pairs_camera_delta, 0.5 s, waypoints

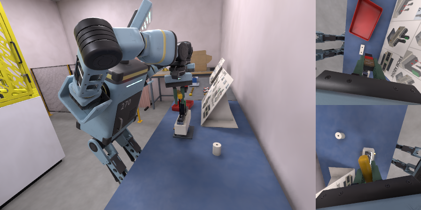R 97 -17 638, 11 93 35, -99 10 4, 17. L 181 -140 915, 10 93 35, 94 2 -33, 24. Base. Camera 430, -10 -93 -35

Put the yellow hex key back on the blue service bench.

R: position x=+9 y=-16 z=-17 rotation rx=-1.7 ry=-15.6 rz=-5.9 grip=-17 | L: position x=+0 y=+0 z=+0 rotation rx=+0.0 ry=+0.0 rz=+0.1 grip=-24
